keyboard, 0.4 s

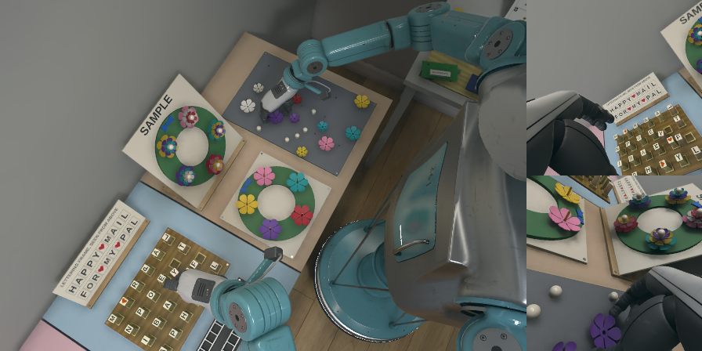R 14 1074 572, 0 100 0, -91 0 -41, 28, tips 15 16 124, 15 75 125, 6 43 74. L -116 789 68, 0 100 0, 97 0 -25, 96, tips 15 12 123, 21 -106 124, 4 -106 125. Base. Camera 1092, -2 94 34, 100 2 0

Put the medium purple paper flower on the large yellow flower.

R> r9 s1 x17 thumb 0 2 0 index 0 -3 0 middle 0 0 -2
